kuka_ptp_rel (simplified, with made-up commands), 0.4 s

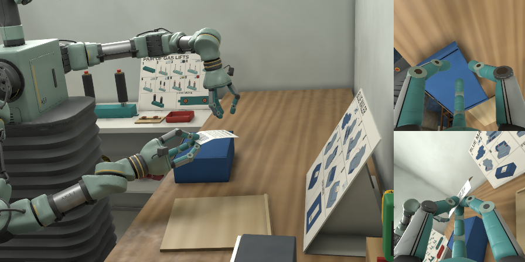R joints 15 40 -21 109 -87 9 -52, 585 -200 191, 81 56 17, 14 10 -98, 0, tips 0 -8 146, 6 3 146, -5 3 146. L joints 91 29 -87 77 -130 106 15, 624 180 159, 15 0 -99, 99 0 15, 36, tips 0 26 147, 23 -13 146, -22 -13 147. Torso joints 345. Base. Camera 791 -1328 583, -17 94 -30, 99 14 -9

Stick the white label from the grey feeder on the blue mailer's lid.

R: PTP_REL {A1 -0.52, A2 -0.72, A3 1.16, A4 0.10, A5 -1.08, A6 -6.71, A7 3.95}
R: GRIP(9.4)
